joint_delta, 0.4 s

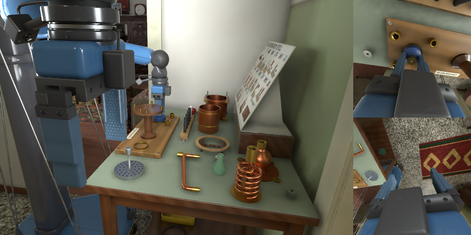R joints 39 27 80 0 -108 -39, 478 -541 1042, 0 0 -100, 0 -100 0, 94. L joints -10 -8 90 0 -82 9, 369 165 840, 0 0 -100, -1 -100 0, 34. Torso joints 845. Base. Camera 613 -764 1176, -17 92 -35, 98 19 2

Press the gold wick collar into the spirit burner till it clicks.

L501493534500473499500 B500500500
